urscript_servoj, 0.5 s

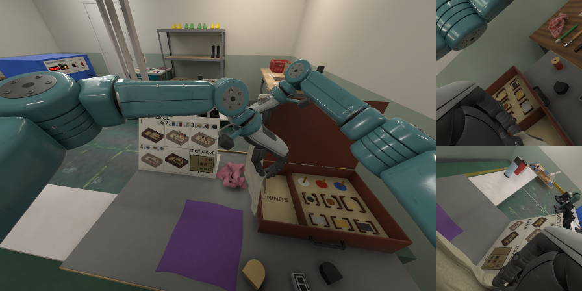R joints 92 20 -64 47 102 -87 -56, 595 -135 291, 0 0 -100, 12 99 0, 0, tips 15 35 124, 23 46 124, 4 47 125. L joints 109 7 -95 88 116 -53 -18, 395 -122 291, 0 0 -100, 7 100 0, 0, tips 15 -42 122, 20 -55 125, 4 -54 124. Torso joints 382. Base. Head 0 37. Camera 131 0 581, 80 0 -60, 0 -100 0
servoj([1.6116, 0.3562, -1.1133, 0.8194, 1.7824, -1.5128, -0.9757]) # right
rq_move(255) # right
set_thumb([0.015, 0.035, 0.124]) # right
set_index([0.023, 0.046, 0.124]) # right
set_middle([0.004, 0.047, 0.125]) # right
servoj([1.9093, 0.1255, -1.6496, 1.5288, 2.0218, -0.9173, -0.3176]) # left
rq_move(255) # left
set_thumb([0.015, -0.042, 0.122]) # left
set_index([0.020, -0.055, 0.125]) # left
set_middle([0.004, -0.054, 0.124]) # left
set_torso([0.382])
set_base([0.000, 0.000, 0.0000])
set_head([0.0015, 0.6486])

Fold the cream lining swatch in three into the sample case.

servoj([1.6136, 0.4148, -1.0955, 0.7986, 1.7746, -1.5372, -1.0052]) # right
set_thumb([0.017, 0.050, 0.119]) # right
set_index([0.020, 0.037, 0.121]) # right
set_middle([0.005, 0.043, 0.123]) # right
servoj([1.8910, 0.0054, -1.6287, 1.3629, 2.0623, -0.9634, -0.4060]) # left
rq_move(254) # left
set_thumb([0.017, -0.050, 0.119]) # left
set_index([0.020, -0.048, 0.122]) # left
set_middle([0.004, -0.052, 0.124]) # left
set_torso([0.380])
set_head([0.0029, 0.6482])
